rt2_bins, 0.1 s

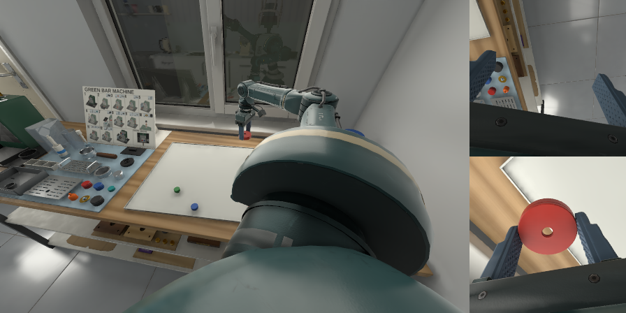R 356 -663 112, 0 -1 -100, 0 100 -1, 60. L 480 31 352, 0 0 -100, 0 100 0, 110. Base. Head -60 40. Camera 72 -74 517, 38 -66 -64, -87 -50 0

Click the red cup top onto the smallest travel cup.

0 114 118 132 128 128 125 141 128 128 128 128 128 128 0 128 128 128 128 128
